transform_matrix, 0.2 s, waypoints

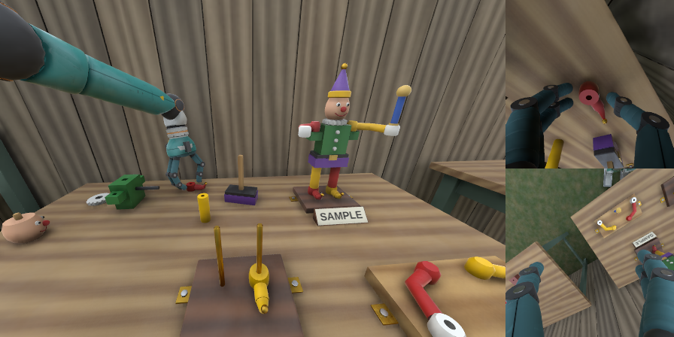R 517 -339 1222, 0 0 -100, 0 100 0, 126, tips 0 -75 146, 12 74 147, -12 74 147. L 558 438 809, -3 -16 -99, 98 -22 0, 46, tips 0 32 146, 12 -31 147, -12 -31 146. Base. Head 25 22. Camera 192 39 1060, 84 39 -38, 42 -91 0
right matrix: -1.000 0.001 0.002 0.517 0.001 1.000 -0.002 -0.339 -0.002 -0.002 -1.000 1.222; gripper: 0.126; thumb: 0.000 -0.075 0.146; index: 0.012 0.074 0.147; middle: -0.012 0.074 0.147
left matrix: 0.218 0.975 -0.032 0.558 0.962 -0.220 -0.162 0.438 -0.165 0.005 -0.986 0.809; gripper: 0.046; thumb: 0.000 0.032 0.146; index: 0.012 -0.031 0.147; middle: -0.012 -0.031 0.146
base: 0.000 0.000 0.000
head: 0.436 0.387

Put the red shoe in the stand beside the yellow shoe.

right matrix: -1.000 0.002 0.006 0.518 0.002 1.000 0.002 -0.338 -0.006 0.002 -1.000 1.223
left matrix: 0.218 0.975 -0.031 0.558 0.962 -0.220 -0.161 0.438 -0.164 0.006 -0.986 0.805; middle: -0.012 -0.031 0.147
head: 0.434 0.387
